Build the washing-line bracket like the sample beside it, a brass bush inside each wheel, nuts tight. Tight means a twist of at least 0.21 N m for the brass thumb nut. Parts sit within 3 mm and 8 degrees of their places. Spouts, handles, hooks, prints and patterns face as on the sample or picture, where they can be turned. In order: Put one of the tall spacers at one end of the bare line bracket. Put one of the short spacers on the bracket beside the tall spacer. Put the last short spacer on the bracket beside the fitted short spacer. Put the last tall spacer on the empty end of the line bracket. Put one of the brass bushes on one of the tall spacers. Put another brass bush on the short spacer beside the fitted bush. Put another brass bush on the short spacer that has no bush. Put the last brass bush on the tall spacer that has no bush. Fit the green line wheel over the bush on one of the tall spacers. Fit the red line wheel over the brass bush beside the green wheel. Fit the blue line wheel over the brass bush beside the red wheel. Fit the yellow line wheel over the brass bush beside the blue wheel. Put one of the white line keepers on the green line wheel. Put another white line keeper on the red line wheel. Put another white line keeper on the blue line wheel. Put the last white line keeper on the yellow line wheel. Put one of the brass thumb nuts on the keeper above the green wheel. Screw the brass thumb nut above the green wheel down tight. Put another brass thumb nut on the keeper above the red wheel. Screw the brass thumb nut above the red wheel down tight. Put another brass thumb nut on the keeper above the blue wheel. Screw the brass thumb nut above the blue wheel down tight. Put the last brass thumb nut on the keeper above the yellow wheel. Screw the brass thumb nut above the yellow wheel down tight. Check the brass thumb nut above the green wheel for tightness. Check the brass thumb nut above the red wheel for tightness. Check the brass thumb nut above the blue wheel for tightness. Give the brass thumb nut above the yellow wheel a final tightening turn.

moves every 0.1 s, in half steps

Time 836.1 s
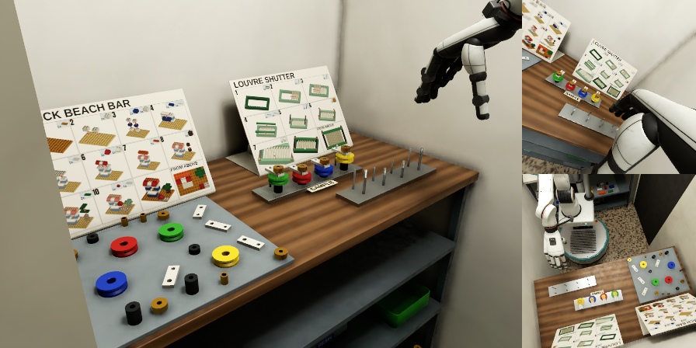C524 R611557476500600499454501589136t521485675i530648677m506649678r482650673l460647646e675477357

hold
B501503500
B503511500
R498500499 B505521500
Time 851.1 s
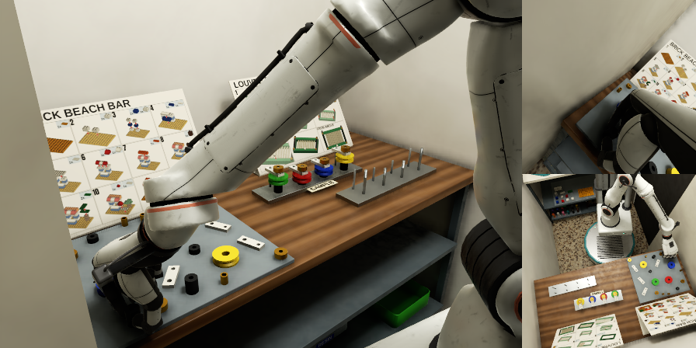C524 R452622378502600499421502562007t525545654i525584656m509562602r486557591l470556582e560492355

Rt500507498i501493497m500500495r500500496l501501496
Rt500507498m500500496r500500496l501501497
Rm500500496r500500496l501501497
Rm500500496r500501496l500501497
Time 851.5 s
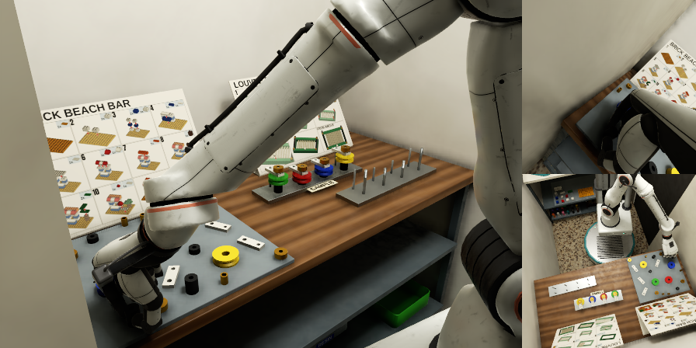C524 R452622378502600499421502562006t524545654i525584657m509562596r486557586l470557578e560492355

R502496501m500500496r500501496l500500497
R502484501m500500496r499501496l500501497
R504470502m500501496r499501496l500501497
R508448506
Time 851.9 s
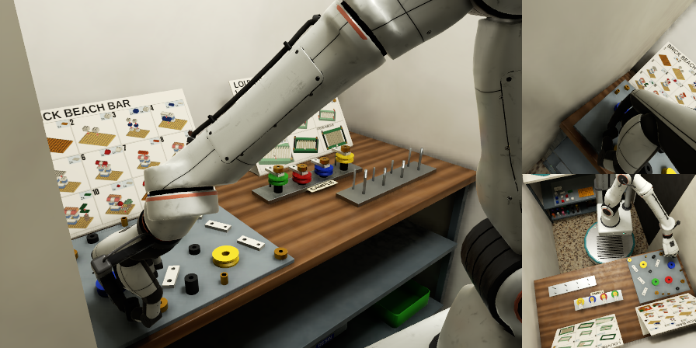C524 R453618378502600499421502562006t524545654i525584657m509562591r486558581l469559574e563491355

R516430513498502499500m500502498r500502498l500501498
R534422532500514500500
R553428549500524500500
R568444560500528500500m500500499r499502499
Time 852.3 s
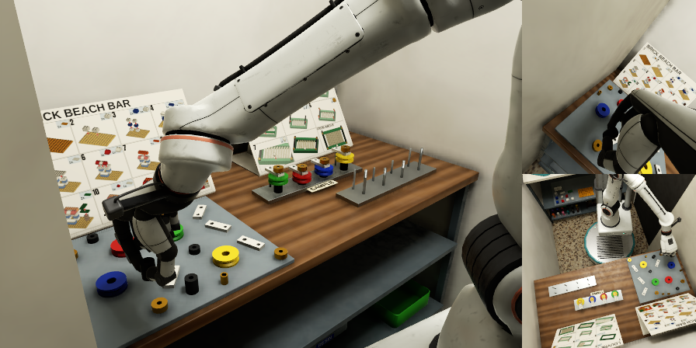C524 R461602386500600499429501571007t524545654i525584657m509564590r486560580l469560573e576489354

R575462569501530498500
R579478573501530498500
R579488573501530498500
R581494574501530498500
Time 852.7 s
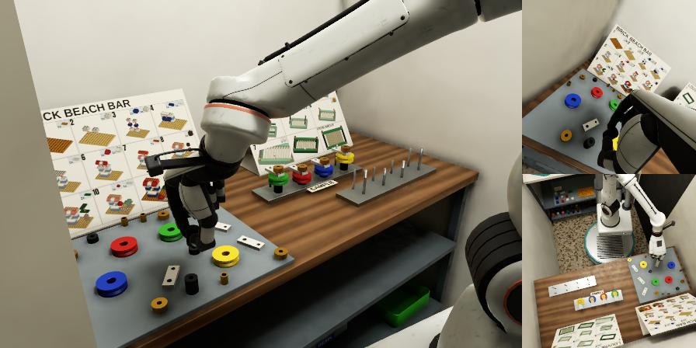C524 R477598402500600498447502585007t524545654i525584657m509564589r485561579l469560572e588488352

R583498575503530497500
R582500577503530497500
R580500576503530499500
R583500575503530499500
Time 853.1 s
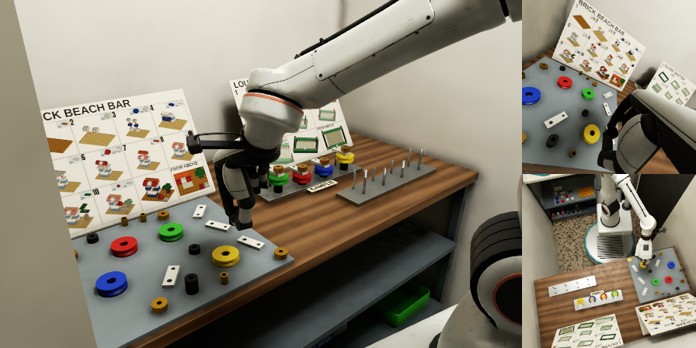C524 R495597418499600498467501594007t524545654i525584657m509564589r485561579l469560572e595488349

R581500574503530497500
R582502577503530497500
R582502577503530497500
R583500575503530497500
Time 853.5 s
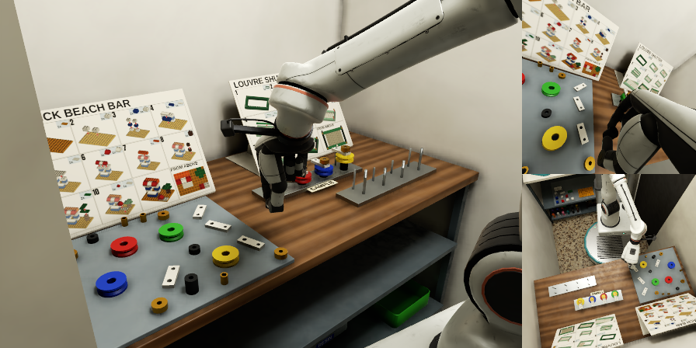C524 R512598434499600499488501599007t524545654i525584657m509564589r485561579l469560572e596489346

R583500575503530497500
R581500574503530497500
R580500576503530497500
R579500575503530497500
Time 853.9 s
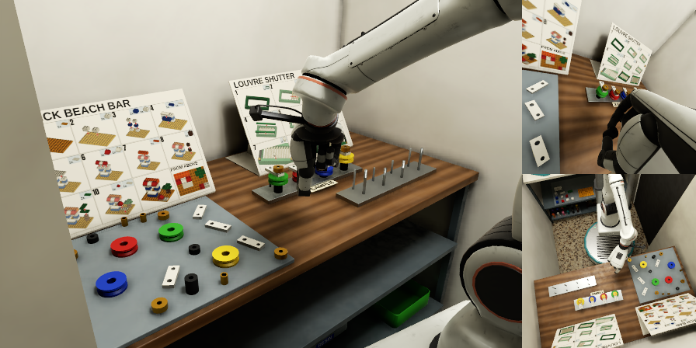C524 R529598450499600499510501599007t524545654i525584657m509564589r485561579l469560572e593488346

R581500574503530497500
R583500575503530497500
R581500574503530497500
R579500573503530497500
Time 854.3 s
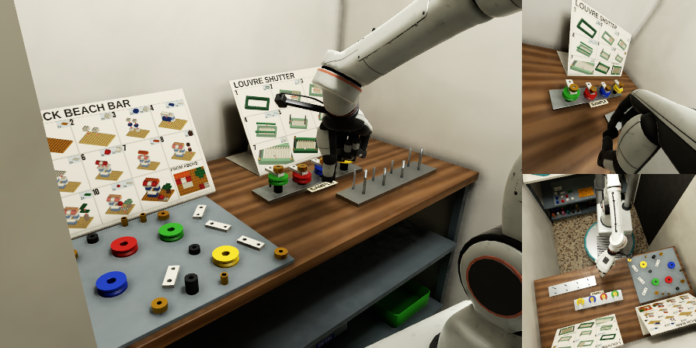C524 R547597467499600500532500595007t524545654i525584657m509564589r485561579l469560572e587488351

R581500574504530495500
R581500574502530494500
R581502574502530496500
R577504570503520497500
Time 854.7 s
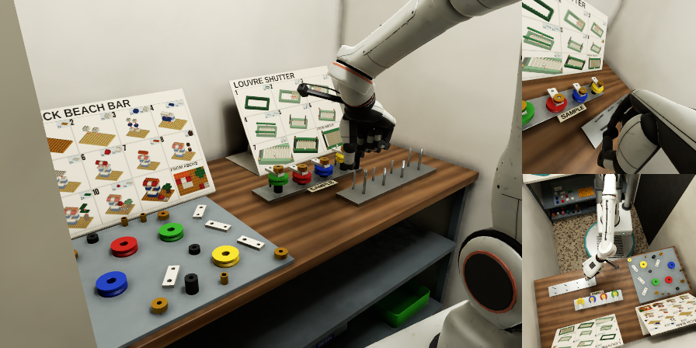C524 R564598483500600500551500586007t524545654i525584657m509564589r485561579l469560572e583489362

R565504561503508497500
R549508543
R530514526
R515510511
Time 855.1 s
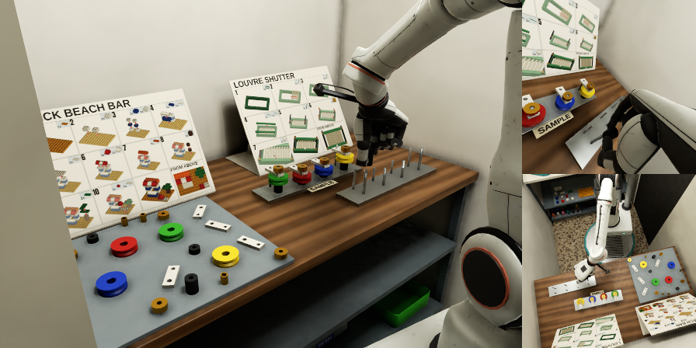C524 R573600491501600500553500585007t524546654i525584657m509564589r485561579l469560572e582490370

hold
R500500500
hold
hold
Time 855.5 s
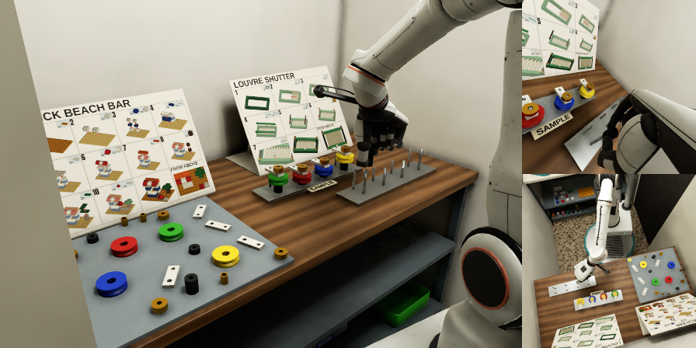C524 R573600491501600501553498585007t524546654i525584657m509564589r485561579l469560572e582490370

R500502500504500500500
R500506500
R500510500504500502500
R499510502
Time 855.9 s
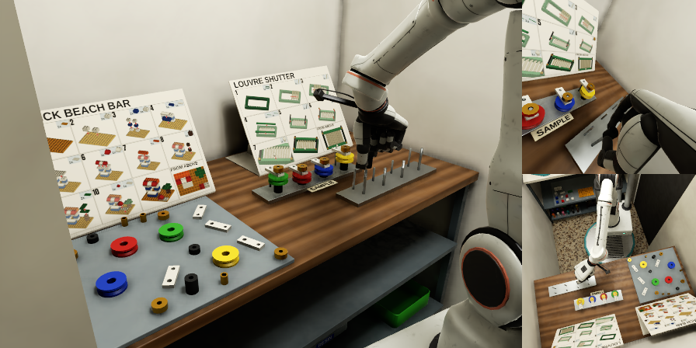C524 R573602492501600504553497585007t524546654i525584657m509564589r485561579l469560572e582490370

R499508502
R499508502
R500508500
R501506498
